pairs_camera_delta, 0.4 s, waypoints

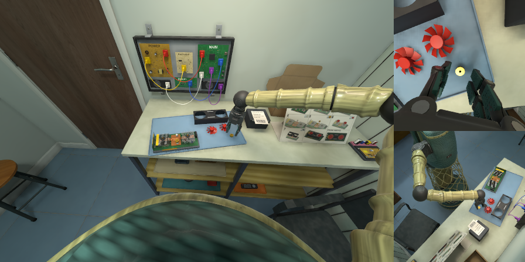R 229 -5 837, 0 68 73, 87 37 -33, 46. Camera 681, 0 -67 -74

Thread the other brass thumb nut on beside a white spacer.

position x=+0 y=+8 z=+6 rotation rx=+0.0 ry=-10.3 rz=-11.2 grip=-8
